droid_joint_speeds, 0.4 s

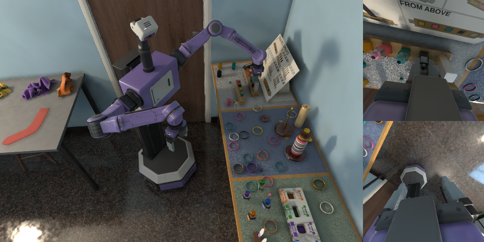R joints 146 55 55 105 -18 -119 82, 451 -269 313, 0 0 -100, 0 -100 0, 94. L joints 143 50 -5 78 -24 -69 42, 482 567 84, -1 2 -100, 61 -79 -2, 20. Torso joints 707. Base. Camera 925 -753 1263, -43 48 -77, 80 59 -9

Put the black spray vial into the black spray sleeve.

[0.00, -0.01, 0.00, -0.01, 0.00, 0.00, 0.00, 0.00, -0.04, 0.00, 0.02, -0.01, 0.00, 0.02, -0.01, 0.83, 0.000, 0.000, 0.000, 0.000]
